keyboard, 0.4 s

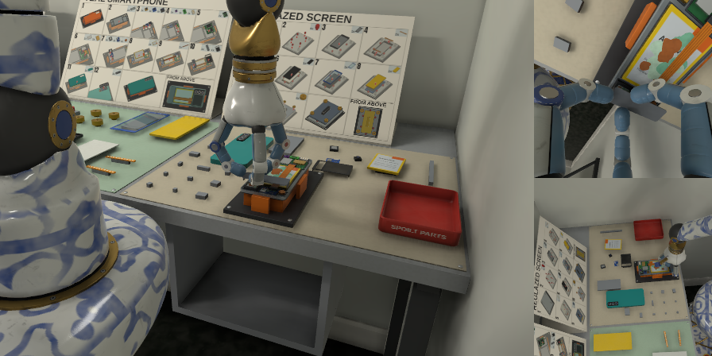R -12 270 577, 1 100 -1, 94 -1 -33, 21, tips 0 -20 132, 16 9 132, -16 8 133. Base. Camera 324, 1 42 91, 100 -3 0

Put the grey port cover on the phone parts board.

> d66 f3 s18 q25 x2
